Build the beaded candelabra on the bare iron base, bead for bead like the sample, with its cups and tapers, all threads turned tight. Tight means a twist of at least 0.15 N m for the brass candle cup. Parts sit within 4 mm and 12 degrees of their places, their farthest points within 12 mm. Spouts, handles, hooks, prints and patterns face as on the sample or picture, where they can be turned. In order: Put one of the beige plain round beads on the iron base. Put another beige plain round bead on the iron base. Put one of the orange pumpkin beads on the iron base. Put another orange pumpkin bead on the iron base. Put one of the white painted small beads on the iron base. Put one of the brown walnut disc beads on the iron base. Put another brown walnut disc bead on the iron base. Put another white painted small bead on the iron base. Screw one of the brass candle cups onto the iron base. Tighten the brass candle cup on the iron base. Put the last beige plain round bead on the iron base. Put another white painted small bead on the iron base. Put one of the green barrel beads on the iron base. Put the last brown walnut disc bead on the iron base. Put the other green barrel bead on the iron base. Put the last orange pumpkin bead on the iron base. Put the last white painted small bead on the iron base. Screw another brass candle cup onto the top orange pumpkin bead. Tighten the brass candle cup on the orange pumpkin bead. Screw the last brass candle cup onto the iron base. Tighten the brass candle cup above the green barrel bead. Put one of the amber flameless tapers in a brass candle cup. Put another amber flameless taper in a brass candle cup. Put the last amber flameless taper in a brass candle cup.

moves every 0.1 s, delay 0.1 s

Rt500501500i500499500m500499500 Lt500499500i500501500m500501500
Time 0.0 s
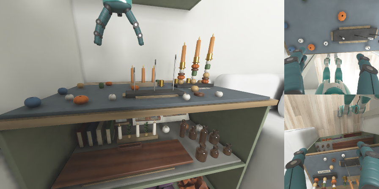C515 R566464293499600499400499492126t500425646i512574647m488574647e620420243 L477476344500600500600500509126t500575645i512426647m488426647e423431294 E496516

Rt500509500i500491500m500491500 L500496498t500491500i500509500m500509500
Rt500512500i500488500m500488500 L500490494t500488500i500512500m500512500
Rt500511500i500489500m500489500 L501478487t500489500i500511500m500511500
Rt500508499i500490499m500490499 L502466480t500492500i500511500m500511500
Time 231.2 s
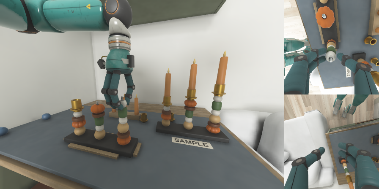C511 R562487267500600500409500541034t500474646i512525647m488525647e600433203 L482519321500600500544500590029t500524645i512478647m488478646e408455329 E546511

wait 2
L500493500
L500485500
L500477500
L501474502t500503500i500497500m500497500
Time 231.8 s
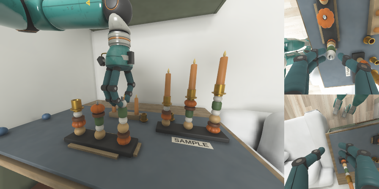C511 R562487267500600500409500541034t500474646i512525647m488525647e600433203 L482515321500600500544500590030t500524645i512477647m488477646e407454329 E546511

L505482513500498500500
L510495526500495500500i500497500m500497500e509504506
Re501503501 L514507538500492501500
L517515545500491500500
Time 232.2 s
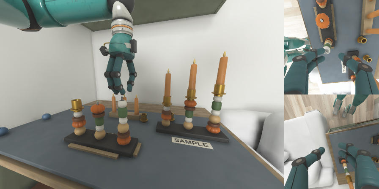C511 R562487267500600500409500541034t500474646i512525647m488525647e600433203 L485509329500600500539500592035t500527645i512474647m488474646e411455331 E546511

L518522547500491500500
L517524546501490500500
L516530544500490500500
L516533542501490500500
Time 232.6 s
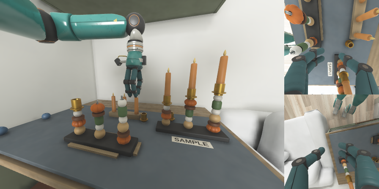C511 R562486267500600500409500541034t500474646i512525647m488525647e600433203 L492518349500600499526501597036t500527645i512474647m488474646e420464337 E546511

L515534539501491500500
L512532534501492500500e520516506
L509524524501494499500
L506515514501496499500
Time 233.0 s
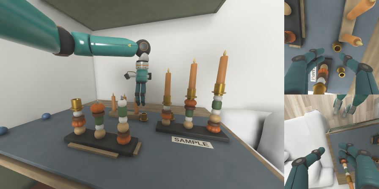C511 R562487267500600500409500541034t500474646i512525647m488525647e600433203 L497532365499600499513501599036t500527645i512474647m488474646e428472339 E546511

L502509506
hold
hold
hold
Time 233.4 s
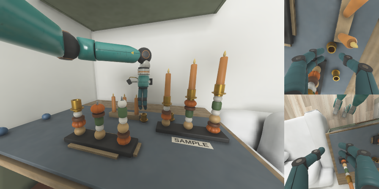C511 R562487267500600499409500541034t500474646i512525647m488525647e600433203 L498535367500600499511501599036t500527645i512474647m488474646e429473340 E546511

L501508500
L502517501501499500500
L501525501
L501528500
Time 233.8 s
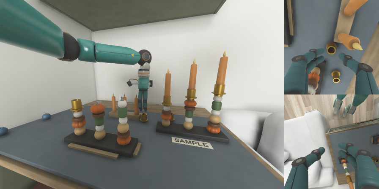C511 R562487267500600500409500541034t500474646i512525647m488525647e600433203 L498539368500600500510500599036t500527645i512474647m488474646e429476340 E546511

L501524500
L500516500
L500508500
hold
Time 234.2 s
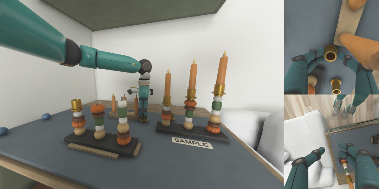C511 R562487267500600500409500541034t500474646i512525647m488525647e600433203 L498548367500600500510500599036t500527645i512474647m488474646e430480340 E546511

hold
Lt500497500i500504500m500504500
Lt500496500i500505500m500505500
Li500505500
Lt500496500i500505500m500505500
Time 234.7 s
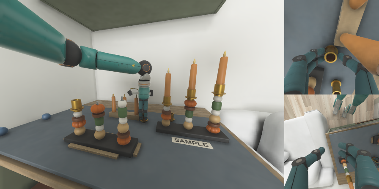C511 R562487267500600500409500541034t500474646i512525647m488525647e600433203 L498549368500600500510500599030t500524645i512477647m488477646e430480340 E546511

Lt500496500i500504500m500504500
Lt500499500i500501500m500500501
Lt500496499i500504499m500503499
Lt500489496i500509497m500508497
Lt500483493i500515495m500514495
